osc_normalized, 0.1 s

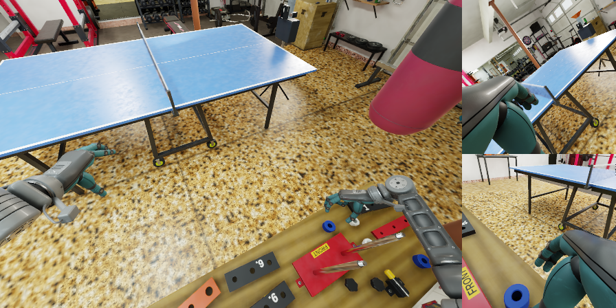R 465 -439 75, -40 29 -87, 59 81 0, 65, tips 15 7 124, 24 86 125, 6 87 125, -10 40 66. L 499 341 366, 39 -1 -92, -92 0 -39, 96, tips 15 12 123, 21 -106 124, 4 -106 125, -13 -107 122. Base. Head -1 52. Camera 235 -2 770, 62 -1 -78, -2 -100 0

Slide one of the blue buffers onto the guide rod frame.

[-0.033, 0.023, -0.066, 0.000, 0.000, 0.000, -0.15, 0.000, 0.038, 0.000, 0.000, -0.013, 0.000, 0.000, -0.025, -0.006, -0.001, 0.000, -0.014, 0.000, 0.000, 0.000, 0.000, 0.000, 0.000, -1.00, 0.000, 0.000, 0.000, 0.000, 0.000, 0.000, 0.000, 0.000, 0.000, 0.000, 0.000, 0.000, 0.000, 0.000, 0.000, 0.000, 0.000]
